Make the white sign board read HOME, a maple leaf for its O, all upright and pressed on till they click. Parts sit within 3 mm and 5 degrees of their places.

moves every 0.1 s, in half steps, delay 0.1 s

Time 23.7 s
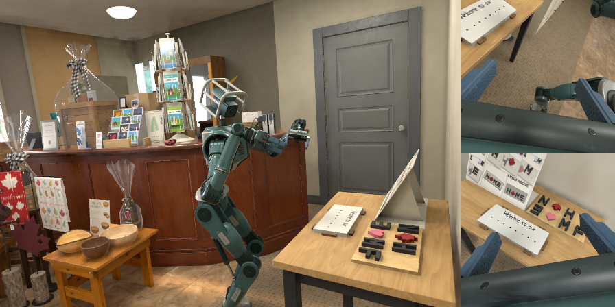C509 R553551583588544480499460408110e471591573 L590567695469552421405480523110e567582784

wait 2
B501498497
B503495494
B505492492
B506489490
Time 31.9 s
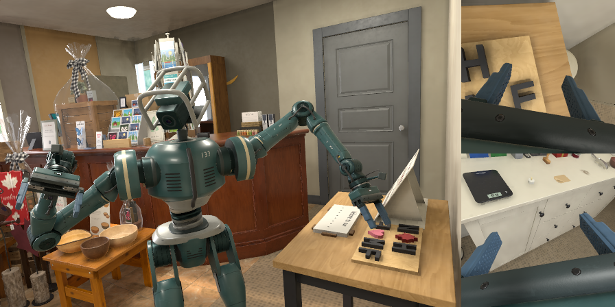C509 R386551426526544414420460456110e336591492 L621608493529581449420491440071e573512565

L600536549510454492500
L587538542509460494500
L569540534507468495500
L542538523505480497500
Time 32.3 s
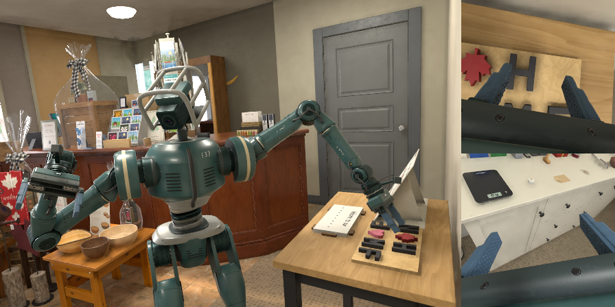C509 R385551426526544414420460455110e336591492 L639617502545582465441498420071e575514549

L520536512503490496500
L505524503
hold
hold
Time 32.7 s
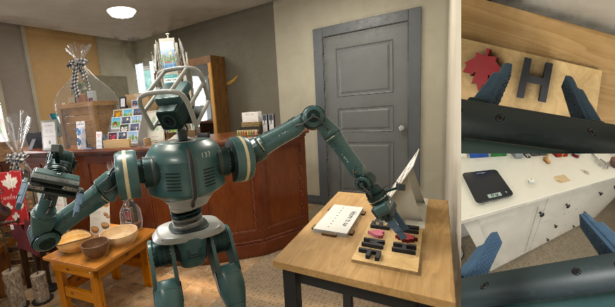C509 R386551426526544414420460455110e336591492 L642622503548582468444500417071e577517545

L500506500
L500512500
L500520498
L502524498
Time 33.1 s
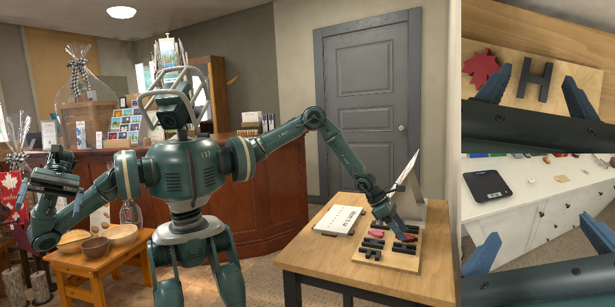C509 R385551426526544414420460455110e336591492 L642624503548582468444500417071e578519544

L502532498
L500536498500502500500
L500534500
L500528500
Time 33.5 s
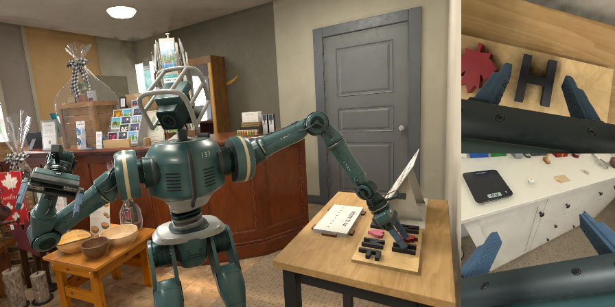C509 R386551426526544414420460455110e336591492 L642630503547582468443500418071e579523543

L500520500
L500514500
L500508500
hold
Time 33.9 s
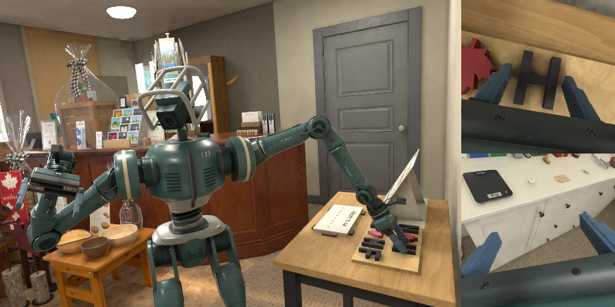C509 R385551426526544414420460455110e336591492 L642635503547582467443500418071e581527542

hold
L500500500500500500467
hold
hold
hold
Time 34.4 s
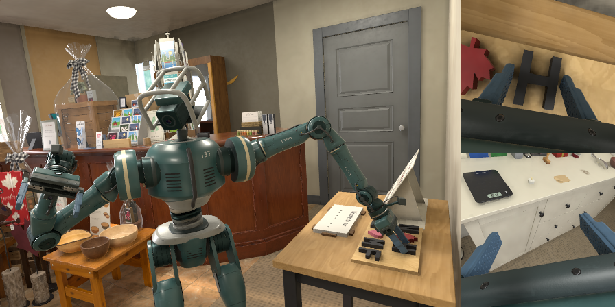C509 R385551426526544414420460456110e336591492 L642635503547582467443500418056e581527542

hold
hold
hold
hold
L500484500
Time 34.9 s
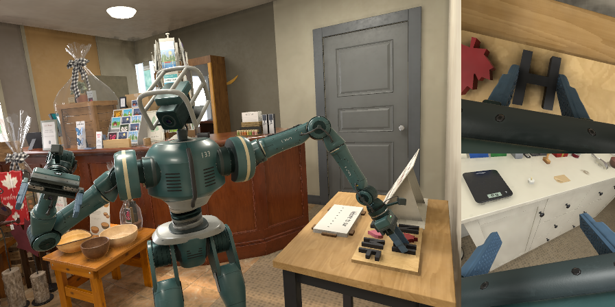C509 R385551426526544414420460456110e336591492 L642635503547582467443500418052e581527542

L500466502
L498450512
L494444527
L490460559
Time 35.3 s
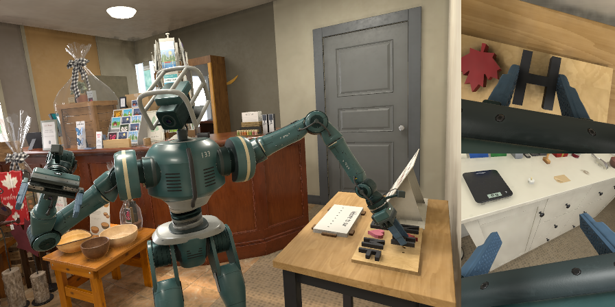C509 R385551426526544414420460456110e336591492 L642625506548582467443500418052e578520546

L486480589
L485496605500500502500
L482500607
L482500598
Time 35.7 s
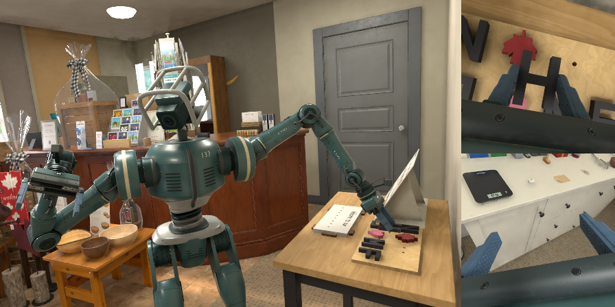C509 R386551426526544414420460455110e336591492 L639622527547582467444500417052e575517567

L485498593
L487500591
L488500589
L487498591
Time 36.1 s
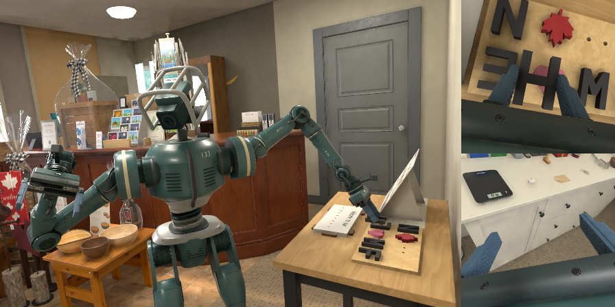C509 R386551426526544414420460455110e336591492 L636622548548582468444500417052e568519588

L486496599502502500500e444528597
L487496605e436534593
L486496607500500500500e431540588
L486498607e429544577
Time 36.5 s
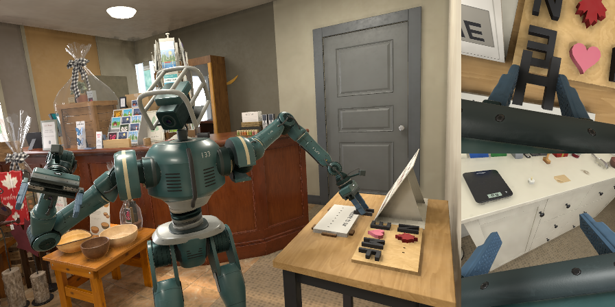C509 R385551426526544414420460455110e336591492 L633621570547582468444500417052e555527609

L486498607e431546566
L486496607e434544554
L486496607
L485500601
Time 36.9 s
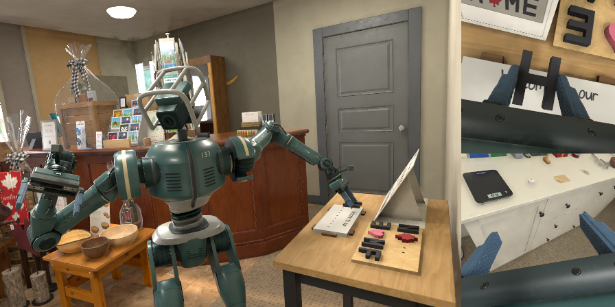C509 R385551426526544414420460455110e336591492 L629621594547582468444500417052e541537621

L488504589
L490512567
L496524538
L499526516
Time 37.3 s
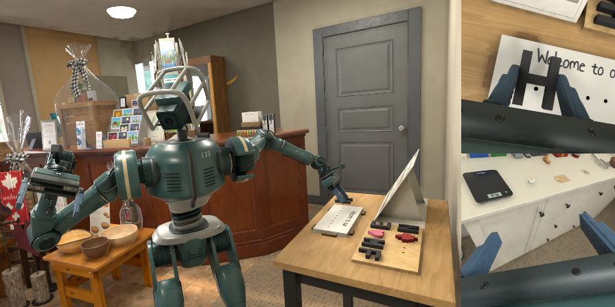C509 R385551426526544414420460455110e336591492 L627623608547582468444500417052e535543625

hold
hold
hold
L502500500
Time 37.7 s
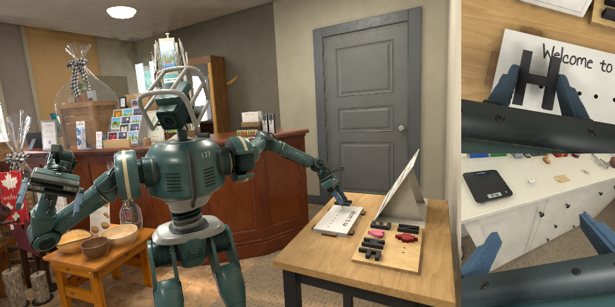C509 R385551426526544414420460456110e336591492 L627626609547582468444500417052e535546625

hold
hold
L496504507498500498500
L495510515498498498500
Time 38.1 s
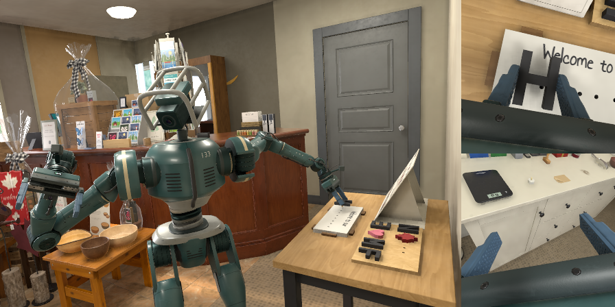C509 R385551426526544414420460455110e336591492 L627626610548582468444500417052e535547625

L495516513
L499518504
L500516500
L500512500
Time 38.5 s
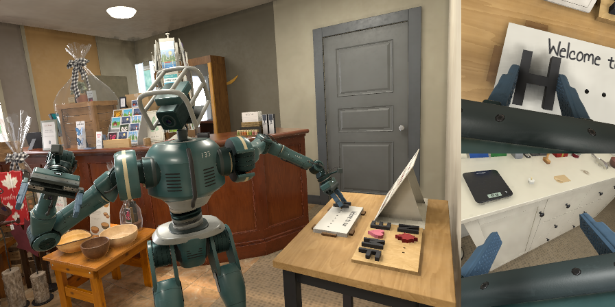C509 R385551426526544414420460455110e336591492 L626630612548582468445500417052e534549626

L500510500
L500508500
L500508500
L500508500
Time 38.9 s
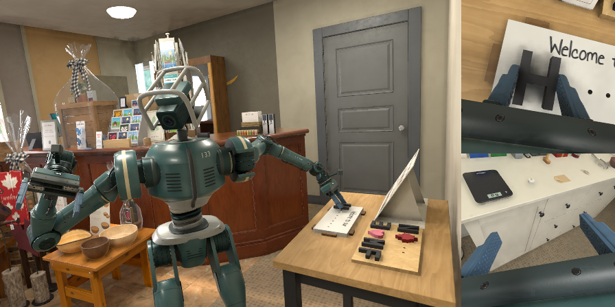C509 R385551426526544414420460455110e336591492 L626632612548582468445500417052e535551625

L500506500
hold
hold
hold
L500506500
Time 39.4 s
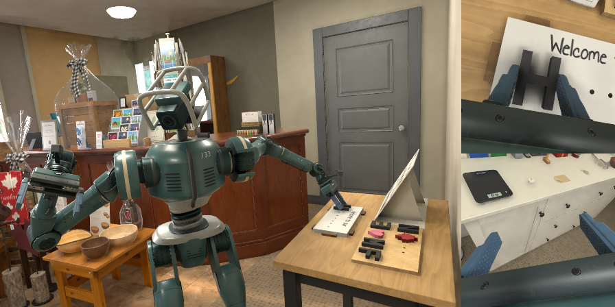C509 R385551426526544414420460455110e336591492 L626633612548582468445500417052e535551625

L500514500
L500514500
L500512500
L500514500
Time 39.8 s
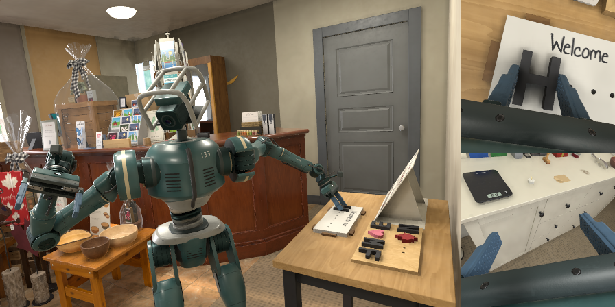C509 R385551426526544414420460455110e336591492 L626634612548581468445500417052e535552625

L500512500
L500506500
L500498500
L500496500
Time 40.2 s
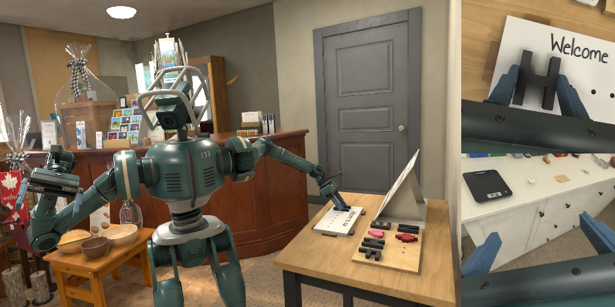C509 R385551426526544414420460455110e336591492 L626634612549581468445500417052e535553625

L500494500
hold
hold
hold
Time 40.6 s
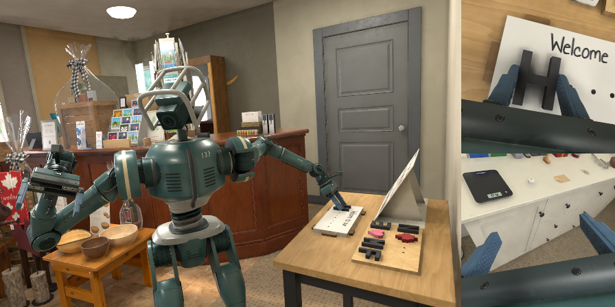C509 R386551426526544414420460456110e336591492 L626633612548582468445500417052e535551625

L500500500
L500504500500500500514
L500504500500500500504
hold
hold
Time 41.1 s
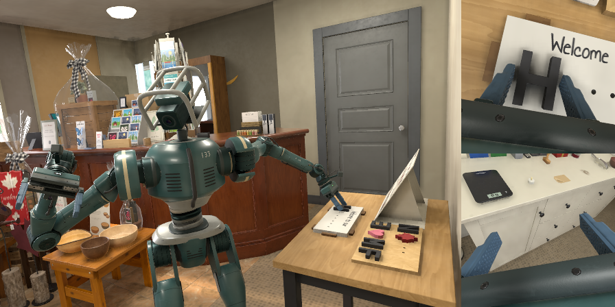C509 R385551426526544414420460456110e336591492 L626634612548582468445500417058e535552625

hold
hold
L500484500
L500468498500500500535
L502454492500496500500
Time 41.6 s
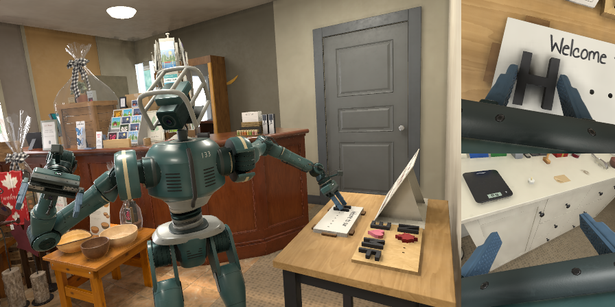C509 R386551426526544414420460456110e336591492 L626631612548582468445500417056e535551625

L506448479500488500496
L518460453500474500500
L527480430500464500500
L525496429500464500500
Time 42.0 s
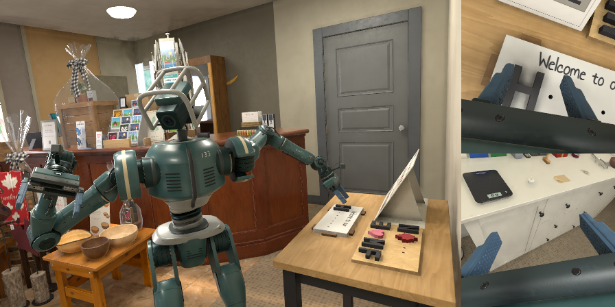C509 R385551426526544414420460456110e336591492 L630622602553582477460501408057e541533620

L520500441500470500500
L517500448498472500500
L516502452500472500500
L515502454500474500500
